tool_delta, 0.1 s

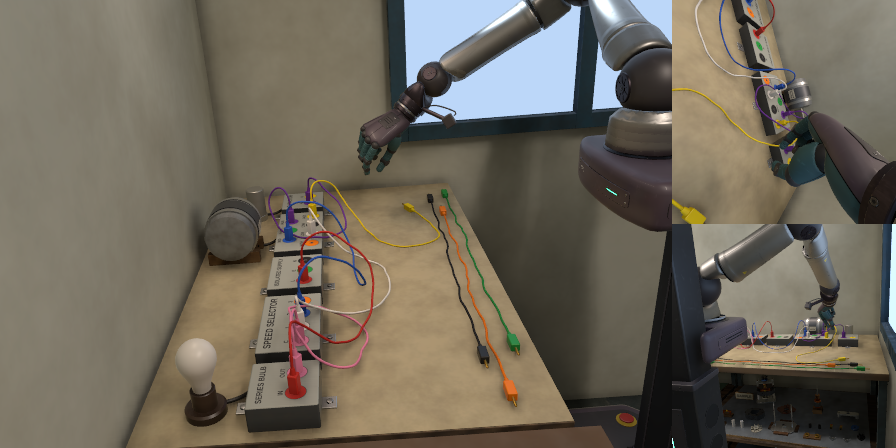R 52 446 1329, -29 91 29, -81 -7 -59, 11, tips 15 28 125, 15 65 126, 6 44 74, -10 40 66, -21 39 60. Base. Camera 580, -3 40 92, 100 8 0

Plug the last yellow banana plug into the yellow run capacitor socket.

R520440517508497507501t500500500i499500500m500500500r500500500l500501500 B500500500
